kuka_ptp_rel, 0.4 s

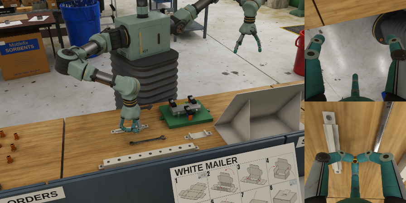R joints 99 60 -117 111 -117 84 -107, 436 -336 31, -1 0 -100, 69 -72 0, 8, tips 0 -13 132, 10 6 132, -10 6 132. L joints -10 121 5 106 -89 91 -100, 375 476 235, 0 0 -100, 0 -100 0, 142, tips 0 82 147, 71 -41 147, -71 -41 147. Torso joints 370. Base. Camera 1321 -791 788, -72 46 -52, 56 83 -3

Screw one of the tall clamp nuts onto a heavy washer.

R: PTP_REL {A1 1.77, A2 -9.68, A3 0.63, A4 4.64, A5 1.04, A6 0.26, A7 2.03}
R: GRIP(0.0)
L: PTP_REL {A1 0.20, A2 0.12, A3 -0.03, A4 -0.09, A5 0.10, A6 0.21, A7 -0.20}
SET_torso({t1 -1.7})
